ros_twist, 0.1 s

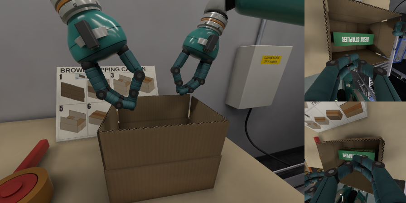R 519 -79 222, -4 38 -92, 12 -92 -38, 0, tips 0 -2 144, 12 2 146, -12 2 145. L 421 43 221, 6 -40 -92, 11 -91 40, 0, tips 0 2 143, 12 0 145, -12 0 145. Base. Head 0 20. Camera 202 0 300, 94 0 -34, 0 -100 0

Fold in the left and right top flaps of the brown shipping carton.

right_twist: {linear: {x: -0.056, y: -0.211, z: -0.006}, angular: {x: 0.19, y: 0.01, z: 0.08}}
right_gripper: {position: 0.000}
right_thumb: {thumb_x: 0.000, thumb_y: 0.000, thumb_z: 0.000}
right_index: {index_x: 0.000, index_y: 0.000, index_z: 0.000}
right_middle: {middle_x: 0.000, middle_y: 0.000, middle_z: 0.000}
left_twist: {linear: {x: 0.052, y: 0.211, z: -0.002}, angular: {x: -0.20, y: -0.05, z: 0.03}}
left_gripper: {position: 0.000}
left_thumb: {thumb_x: 0.000, thumb_y: 0.000, thumb_z: 0.000}
left_index: {index_x: 0.000, index_y: 0.000, index_z: 0.000}
left_middle: {middle_x: 0.000, middle_y: 0.000, middle_z: 0.000}
cmd_vel: {linear: {x: 0.000, y: 0.000}, angular: {z: 0.00}}
head: {pan: 0.00, tilt: 0.00}
